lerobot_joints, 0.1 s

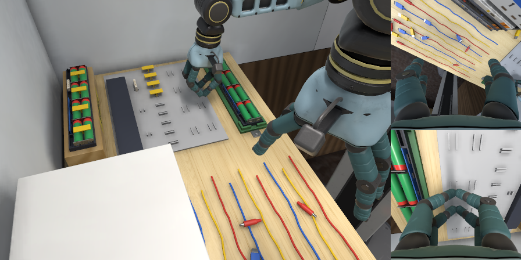R joints -30 8 35 110 23 -82 1, 242 -460 55, 10 -5 -99, 86 -49 11, 0, tips 19 -7 129, 19 6 129, -19 6 129, -19 -6 129. L joints 79 -2 -87 71 -102 89 -18, 458 -84 268, 0 0 -100, 0 -100 0, 112, tips 19 66 131, 19 -66 131, -19 -66 131, -19 66 131. Torso joints 862. Base. Camera 716 -43 561, -51 -46 -73, -68 73 0
{"right_j1.pos": -29.7, "right_j2.pos": 8.3, "right_j3.pos": 34.8, "right_j4.pos": 110.4, "right_j5.pos": 22.7, "right_j6.pos": -82.5, "right_j7.pos": 0.9, "right_grip.pos": 0, "right_thumb_x.pos": 18.6, "right_thumb_y.pos": -6.6, "right_thumb_z.pos": 129.1, "right_index_x.pos": 18.6, "right_index_y.pos": 5.9, "right_index_z.pos": 128.6, "right_middle_x.pos": -18.6, "right_middle_y.pos": 6.2, "right_middle_z.pos": 128.9, "right_ring_x.pos": -18.6, "right_ring_y.pos": -5.9, "right_ring_z.pos": 129.1, "left_j1.pos": 78.5, "left_j2.pos": -2.0, "left_j3.pos": -87.0, "left_j4.pos": 70.6, "left_j5.pos": -102.0, "left_j6.pos": 89.4, "left_j7.pos": -17.6, "left_grip.pos": 100, "left_thumb_x.pos": 18.6, "left_thumb_y.pos": 66.1, "left_thumb_z.pos": 131.0, "left_index_x.pos": 18.6, "left_index_y.pos": -66.1, "left_index_z.pos": 131.0, "left_middle_x.pos": -18.6, "left_middle_y.pos": -66.1, "left_middle_z.pos": 131.0, "left_ring_x.pos": -18.6, "left_ring_y.pos": 66.2, "left_ring_z.pos": 131.0, "t1.pos": 862.1, "forward.pos": 0.0, "left.pos": 0.0, "turn_left.pos": 0.0}

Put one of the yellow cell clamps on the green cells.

{"right_j1.pos": -14.0, "right_j2.pos": 19.3, "right_j3.pos": 32.1, "right_j4.pos": 91.9, "right_j5.pos": 23.3, "right_j6.pos": -87.4, "right_j7.pos": 0.7, "right_grip.pos": 4, "right_thumb_x.pos": 18.6, "right_thumb_y.pos": -10.6, "right_thumb_z.pos": 131.1, "right_index_x.pos": 18.6, "right_index_y.pos": 10.0, "right_index_z.pos": 131.5, "right_middle_x.pos": -18.6, "right_middle_y.pos": 10.4, "right_middle_z.pos": 130.9, "right_ring_x.pos": -18.6, "right_ring_y.pos": -10.9, "right_ring_z.pos": 131.1, "left_j1.pos": 78.5, "left_j2.pos": -1.7, "left_j3.pos": -87.0, "left_j4.pos": 71.1, "left_j5.pos": -102.0, "left_j6.pos": 89.5, "left_j7.pos": -17.4, "left_grip.pos": 100, "left_thumb_x.pos": 18.6, "left_thumb_y.pos": 66.1, "left_thumb_z.pos": 131.0, "left_index_x.pos": 18.6, "left_index_y.pos": -66.1, "left_index_z.pos": 131.0, "left_middle_x.pos": -18.6, "left_middle_y.pos": -66.1, "left_middle_z.pos": 131.0, "left_ring_x.pos": -18.6, "left_ring_y.pos": 66.2, "left_ring_z.pos": 131.0, "t1.pos": 862.2, "forward.pos": 0.0, "left.pos": 0.0, "turn_left.pos": 0.0}
